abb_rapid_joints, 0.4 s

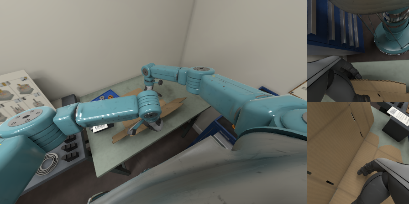R joints 72 22 -83 50 85 -81 -61, 513 -234 61, -17 -51 -84, -6 86 -51, 96, tips 15 -6 125, 21 101 125, 1 114 124. L joints 77 -7 -93 98 62 -85 -29, 329 -100 152, 54 30 -79, 48 66 58, 40, tips 15 -19 124, 21 -74 125, 4 -75 125. Torso joints 365. Base. Head -26 52. Camera 117 -33 614, 55 -27 -79, -43 -90 0
T_ROB_R: MoveAbsJ [71.8,21.9,-82.6,49.6,84.7,-81.2,-61.3], vmax, fine, tool0;
T_ROB_R: g_MoveTo 96.0;
T_ROB_R: Set_thumb [15.1,-6.2,124.6];
T_ROB_R: Set_index [21.1,101.3,125.0];
T_ROB_R: Set_middle [0.9,114.0,123.5];
T_ROB_L: MoveAbsJ [76.7,-6.6,-93.3,98.3,61.7,-84.6,-29.3], vmax, fine, tool0;
T_ROB_L: g_MoveTo 40.2;
T_ROB_L: Set_thumb [15.0,-19.5,124.4];
T_ROB_L: Set_index [20.8,-74.4,125.4];
T_ROB_L: Set_middle [3.7,-74.9,125.2];
Set_torso [365.1];
Set_base [0.0,0.0,0.0];
Set_head [-25.7,52.0];

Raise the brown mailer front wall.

T_ROB_R: MoveAbsJ [63.8,39.0,-76.5,77.2,93.7,-68.4,-62.1], vmax, fine, tool0;
T_ROB_R: g_MoveTo 91.0;
T_ROB_R: Set_thumb [15.2,-6.1,124.6];
T_ROB_R: Set_index [21.1,99.6,124.9];
T_ROB_R: Set_middle [4.2,100.3,125.5];
T_ROB_L: MoveAbsJ [62.6,-5.8,-93.8,100.9,48.1,-88.8,-29.1], vmax, fine, tool0;
T_ROB_L: g_MoveTo 39.6;
T_ROB_L: Set_thumb [15.3,-18.8,124.4];
T_ROB_L: Set_index [20.8,-73.7,125.3];
T_ROB_L: Set_middle [3.7,-74.8,125.2];
Set_torso [366.3];
Set_base [-0.1,0.1,0.0];
